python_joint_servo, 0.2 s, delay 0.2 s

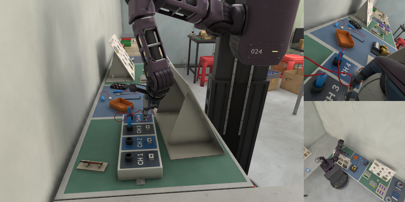R joints -48 123 -9 118 98 -64 -148, 219 -422 96, 3 -21 -98, -99 -11 0, 2, tips 13 29 104, 13 49 105, 6 38 53, -8 36 47, -18 35 43. Torso joints 689. Base. Camera 897 -346 460, -91 -7 -41, -7 100 0
arm.servo_j([-0.839, 2.143, -0.149, 2.065, 1.708, -1.113, -2.588])
arm.gripper.move(0.002)
arm.move_thumb(0.013, 0.029, 0.104)
arm.move_index(0.013, 0.049, 0.105)
arm.move_middle(0.006, 0.038, 0.053)
arm.move_ring(-0.008, 0.036, 0.047)
arm.move_little(-0.018, 0.035, 0.043)
torso.move(0.689)
base.move(0.000, 0.000, 0.000)

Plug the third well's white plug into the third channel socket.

arm.servo_j([-0.930, 2.117, -0.098, 2.038, 1.668, -1.079, -2.611])
arm.gripper.move(0.000)
arm.move_thumb(0.014, 0.037, 0.101)
arm.move_index(0.015, 0.042, 0.102)
arm.move_ring(-0.009, 0.036, 0.047)
arm.move_little(-0.018, 0.034, 0.044)
